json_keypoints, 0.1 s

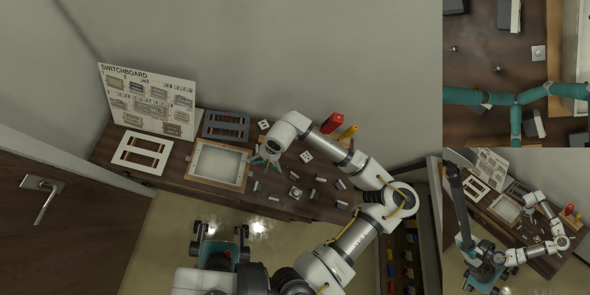R 532 -163 22, 0 0 -100, 69 72 0, 3, tips 0 -9 166, 7 4 167, -7 3 167. Base. Camera 271 -1 863, 36 4 -93, 9 -100 0
{"arm": {"points": [531.7, -162.1, 142.2, 523.6, -171.0, 22.2, 539.9, -154.1, 22.2], "thumb": [0.0, -8.7, 166.4], "index": [7.5, 3.8, 167.2], "middle": [-6.6, 3.3, 167.2]}, "base": [0.0, 0.0, 0.000]}

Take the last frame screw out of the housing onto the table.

{"arm": {"points": [535.5, -177.8, 113.4, 528.5, -185.3, -6.6, 542.4, -170.9, -6.6], "thumb": [0.0, -5.9, 164.8], "index": [4.0, 1.7, 165.6], "middle": [-2.7, 1.0, 164.2]}}
